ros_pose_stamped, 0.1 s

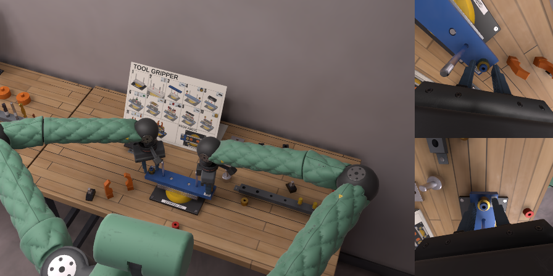R 653 64 99, 0 0 -100, -97 -24 0, 33. L 653 300 101, 0 0 -100, -59 81 0, 33. Base. Camera -379 -325 1566, 63 24 -74, 36 -93 0
right_pose: {position: {x: 0.6533, y: 0.0641, z: 0.0985}, orientation: {x: -0.787, y: 0.617, z: 0.000, w: 0.001}}
right_gripper: {position: 0.0331}
left_pose: {position: {x: 0.6528, y: 0.3001, z: 0.1010}, orientation: {x: -0.308, y: 0.951, z: -0.001, w: 0.001}}
left_gripper: {position: 0.0333}
base: {forward: 0.0000, left: 0.0000, turn_left: 0.000}

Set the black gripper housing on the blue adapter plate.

right_pose: {position: {x: 0.6535, y: 0.0629, z: 0.0979}, orientation: {x: -0.902, y: 0.432, z: 0.000, w: 0.000}}
right_gripper: {position: 0.0325}
left_pose: {position: {x: 0.6622, y: 0.3019, z: 0.1293}, orientation: {x: -0.325, y: 0.946, z: -0.001, w: 0.001}}
left_gripper: {position: 0.0327}
